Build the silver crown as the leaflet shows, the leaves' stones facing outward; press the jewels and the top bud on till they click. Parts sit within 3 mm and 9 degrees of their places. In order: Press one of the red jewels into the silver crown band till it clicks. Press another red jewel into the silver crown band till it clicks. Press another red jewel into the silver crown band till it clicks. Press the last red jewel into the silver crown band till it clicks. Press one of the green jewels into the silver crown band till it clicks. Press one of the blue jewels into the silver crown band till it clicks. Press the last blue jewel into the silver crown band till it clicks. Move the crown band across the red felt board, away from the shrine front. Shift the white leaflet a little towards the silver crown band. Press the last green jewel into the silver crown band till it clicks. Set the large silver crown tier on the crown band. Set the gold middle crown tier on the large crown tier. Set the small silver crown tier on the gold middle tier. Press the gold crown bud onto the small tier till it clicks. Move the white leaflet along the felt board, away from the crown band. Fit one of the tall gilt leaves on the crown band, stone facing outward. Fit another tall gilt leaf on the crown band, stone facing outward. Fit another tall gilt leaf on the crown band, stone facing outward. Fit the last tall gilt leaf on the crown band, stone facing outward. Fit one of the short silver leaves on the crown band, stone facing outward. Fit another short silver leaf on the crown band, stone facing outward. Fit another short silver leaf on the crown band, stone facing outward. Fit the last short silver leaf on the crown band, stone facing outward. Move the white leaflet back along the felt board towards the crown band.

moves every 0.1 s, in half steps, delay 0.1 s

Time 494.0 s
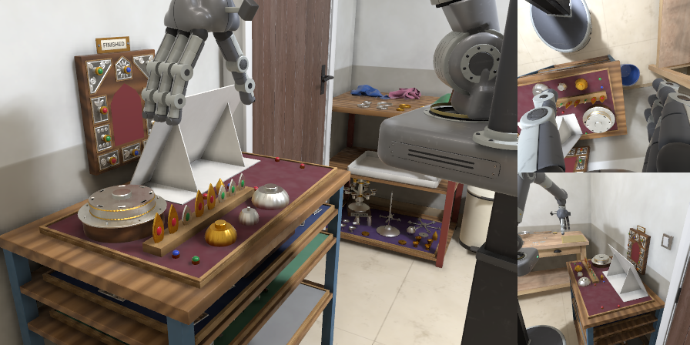C519 R477534434500600500431500428152t500408676i530590678m500590678r470590678e562433472

hold
B500500503
B502500512
B504500524
R499500498 B505500536
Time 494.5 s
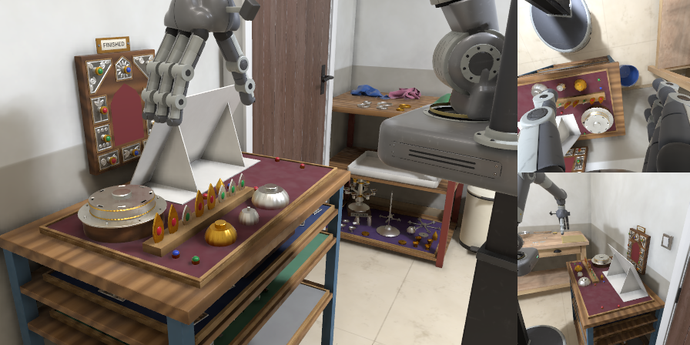C519 R477534431500600500432500426152t500408676i530590678m500590678r470590678e562433472

R501500497 B506500546
B508500555
B509501562
R500500500 B510501568
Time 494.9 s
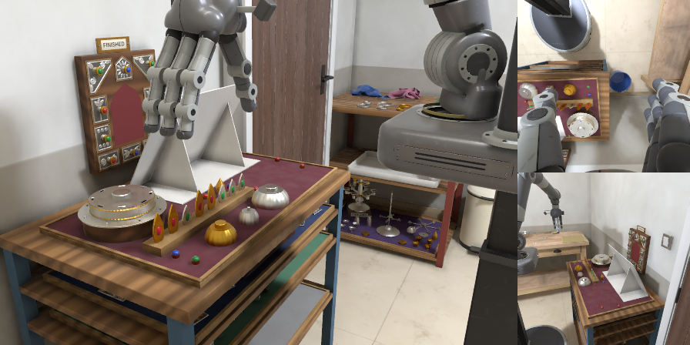C519 R480534416500600500442500418152t500408676i530590678m500590678r470590678e559433467

B510501572
B510501574
B511501575
B511501573
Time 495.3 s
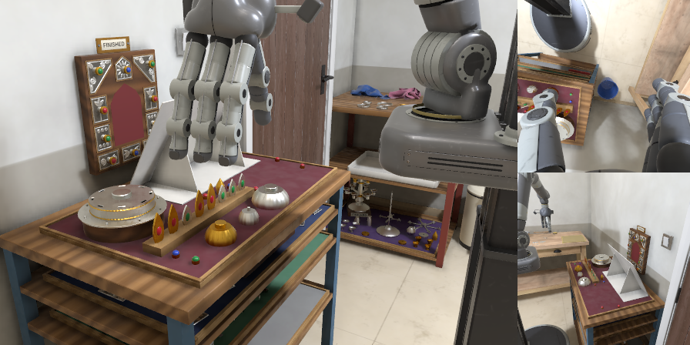C519 R492534387500600500465500406152t500408676i530590678m500590678r470590678e555433458

B510501570
B509501564
B508501557
B507501549
